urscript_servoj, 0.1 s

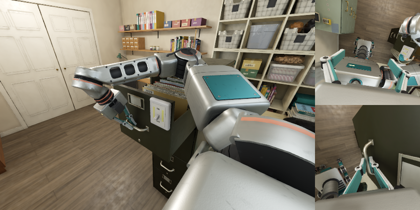R joints 118 42 -111 109 -136 141 7, 479 -356 129, -7 -47 -88, 1 -88 47, 12. L joints 155 -5 -100 49 -102 164 171, 342 -26 513, 0 0 -100, 0 -100 0, 144. Torso joints 375. Camera 98 -72 469, 55 -69 -46, -78 -62 0
servoj([2.0530, 0.7379, -1.9292, 1.8991, -2.3742, 2.4592, 0.1152]) # right
rq_move(233) # right
servoj([2.7015, -0.0895, -1.7477, 0.8572, -1.7777, 2.8626, 2.9820]) # left
rq_move(0) # left
set_torso([0.375])

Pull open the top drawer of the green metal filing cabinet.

rq_move(215) # right
servoj([2.7027, -0.0909, -1.7488, 0.8562, -1.7774, 2.8639, 2.9807]) # left
